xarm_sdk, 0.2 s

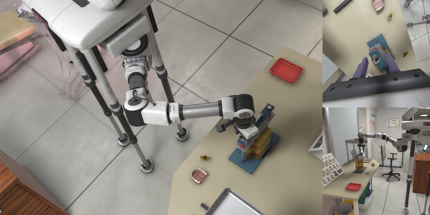R 784 51 1050, -1 0 -100, -99 17 1, 48. Base. Camera 1197 -423 2298, -50 23 -84, 65 74 -18
arm.set_servo_cartesian([784.3, 51.4, 1050.2, 179.7, -0.1, -99.8])
arm.set_gripper_position(369)
base.move(0.0, 0.0, 0.0)

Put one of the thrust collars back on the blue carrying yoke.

arm.set_servo_cartesian([784.3, 51.5, 1049.1, 179.7, -0.1, -99.8])
arm.set_gripper_position(145)
base.move(0.0, -0.1, 0.0)
